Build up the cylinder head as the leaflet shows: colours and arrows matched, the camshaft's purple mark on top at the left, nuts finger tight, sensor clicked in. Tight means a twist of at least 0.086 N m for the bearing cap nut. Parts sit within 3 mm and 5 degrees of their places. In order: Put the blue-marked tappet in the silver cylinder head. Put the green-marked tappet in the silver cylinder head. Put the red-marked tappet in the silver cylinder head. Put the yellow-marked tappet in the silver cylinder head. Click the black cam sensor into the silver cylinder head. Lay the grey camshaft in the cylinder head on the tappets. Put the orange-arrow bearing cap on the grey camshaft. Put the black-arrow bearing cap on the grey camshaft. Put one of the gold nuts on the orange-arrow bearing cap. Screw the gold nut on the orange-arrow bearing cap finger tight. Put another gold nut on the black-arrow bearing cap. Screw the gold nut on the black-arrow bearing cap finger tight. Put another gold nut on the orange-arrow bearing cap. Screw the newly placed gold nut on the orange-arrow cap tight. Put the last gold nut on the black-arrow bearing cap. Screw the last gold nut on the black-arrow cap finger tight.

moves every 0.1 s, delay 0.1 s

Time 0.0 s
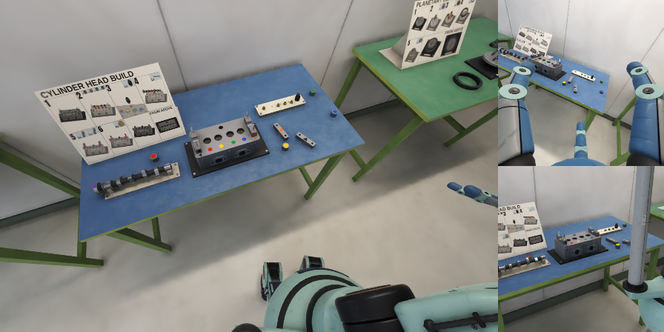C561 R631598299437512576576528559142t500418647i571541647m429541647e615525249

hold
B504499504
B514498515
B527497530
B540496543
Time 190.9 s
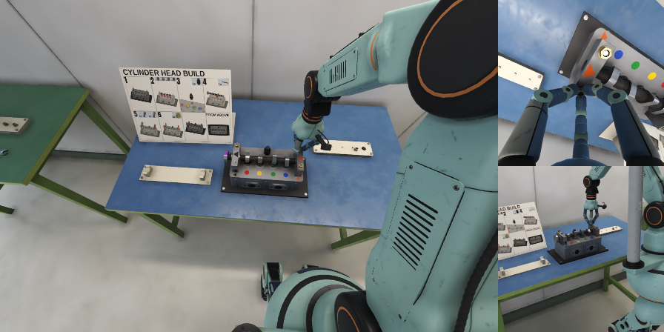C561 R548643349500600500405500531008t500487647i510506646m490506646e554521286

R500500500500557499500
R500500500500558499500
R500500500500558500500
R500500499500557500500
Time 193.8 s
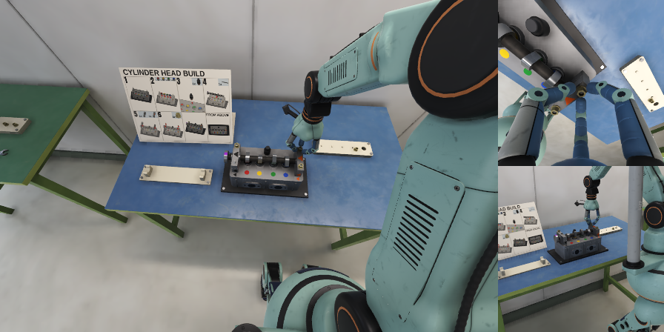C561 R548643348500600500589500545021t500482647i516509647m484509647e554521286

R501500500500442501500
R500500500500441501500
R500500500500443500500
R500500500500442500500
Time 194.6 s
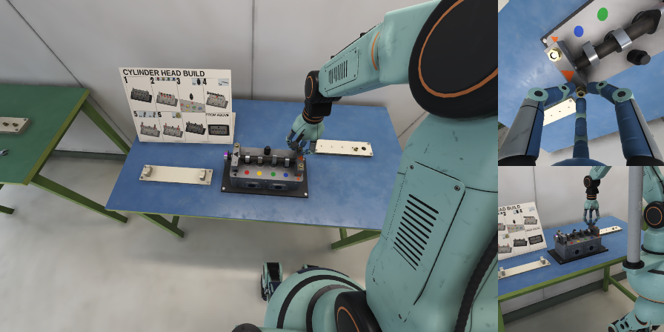C561 R548643348500600500439500579021t500482647i516509647m484509647e554521286

R500500500500442501500
R500500500500442501500
R500500500500442500500
R500500500500441500500
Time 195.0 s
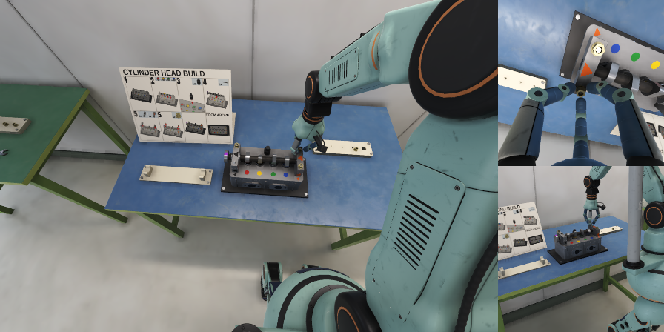C561 R548643349500600500401500515021t500482647i516509647m484509647e554521286

R500500500500442501500
R500500500500442501500
R500500500500442500500
R500500500500441500500
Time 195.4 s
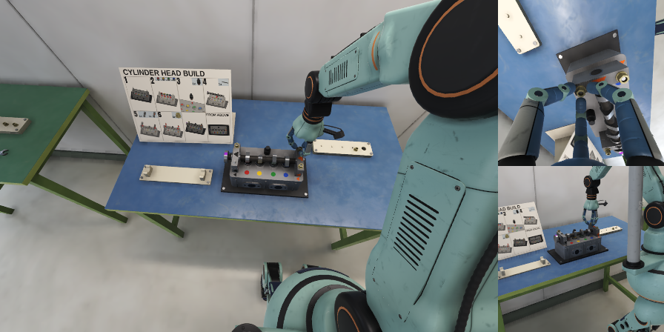C561 R548643348500600500433500426021t500482647i516509647m484509647e554521286

R500500500500445501500
R500500500500466501500
R500500500500488500500
hold
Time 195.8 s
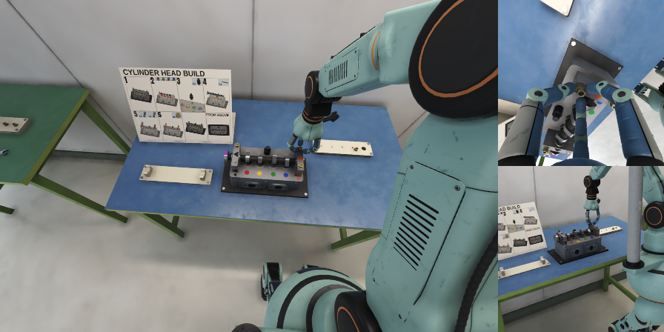C561 R548643348500600500490500401021t500482647i516509647m484509647e554521286

hold
R500500500500502500500t500505500i495497500m504497500
R500500500500503500500
R500500500500506500500t500505500i495497500m505497500
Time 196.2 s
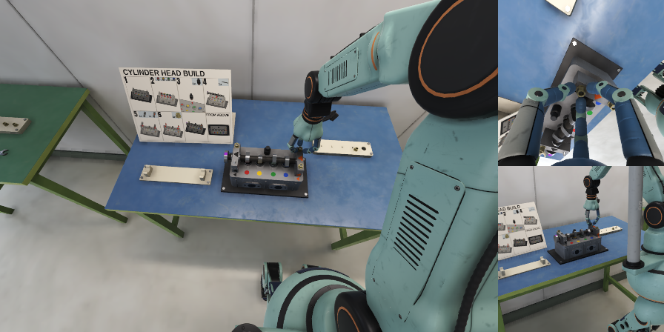C561 R548643348500600500491500400019t500483647i515509647m485509647e554521286

R500500500500513500500t500505500i495497500m505498500
R500500500500531500500t500500499i499499500m505498500
R500500500500549499500t500502498i496498497m503498498
R500501500500555499500t500506497i491496495m506495496
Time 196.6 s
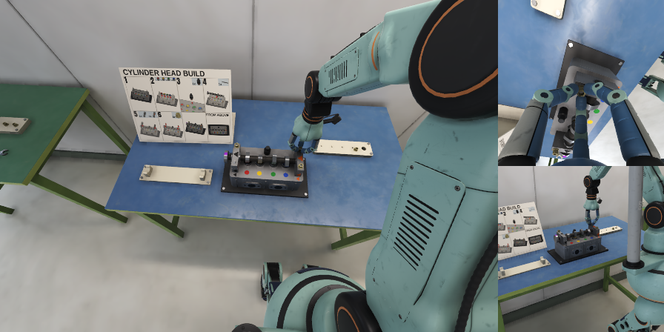C561 R548643349500600500466500406011t500487647i512506648m489507648e554521286

R500501500500556499500t500509496i488494493m510493493
R500500500500557500500t500509496i487494493
R500500500500558500500
R500500500500556499500i488494494m510494494
